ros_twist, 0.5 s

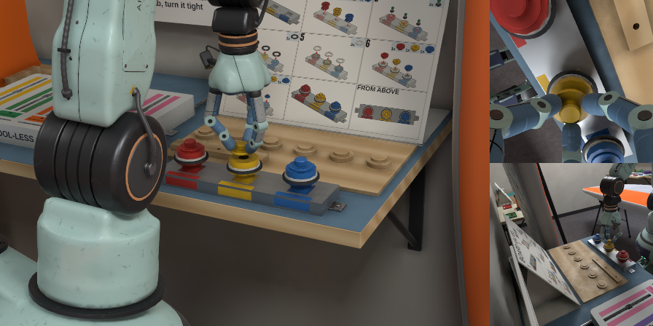R 305 106 938, 0 0 -100, 77 -64 0, 22, tips 0 -19 147, 17 10 147, -17 10 147. Camera -546 -739 1431, 65 64 -41, 69 -72 -4

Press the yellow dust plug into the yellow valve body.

twist: {linear: {x: 0.002, y: -0.003, z: -0.012}, angular: {x: 0.00, y: 0.00, z: 0.00}}
gripper: {position: 0.008}
thumb: {thumb_x: 0.000, thumb_y: 0.000, thumb_z: 0.000}
index: {index_x: 0.000, index_y: 0.000, index_z: 0.000}
middle: {middle_x: 0.000, middle_y: 0.000, middle_z: 0.000}
